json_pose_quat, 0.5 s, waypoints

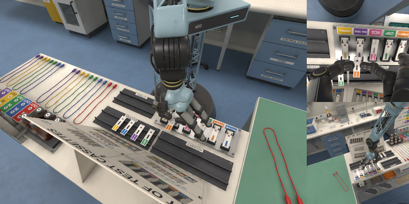R 507 -352 48, 5 4 -100, 80 60 6, 13, tips 0 -21 158, 30 115 164, 0 15 160, -30 115 164. Camera 818 -538 565, -62 22 -75, 40 92 -5
{"arm": {"position": [0.507, -0.352, 0.048], "rotation": [0.014, 0.445, 0.895, 0.028], "gripper": 0.013, "thumb": [0.000, -0.021, 0.158], "index": [0.030, 0.115, 0.164], "middle": [0.000, 0.015, 0.160], "ring": [-0.030, 0.115, 0.164]}}

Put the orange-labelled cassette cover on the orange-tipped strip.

{"arm": {"position": [0.578, -0.251, 0.048], "rotation": [0.014, 0.445, 0.895, 0.030], "gripper": 0.011, "thumb": [0.000, -0.020, 0.157], "index": [0.030, 0.116, 0.164], "middle": [0.000, 0.014, 0.160], "ring": [-0.030, 0.116, 0.164]}}
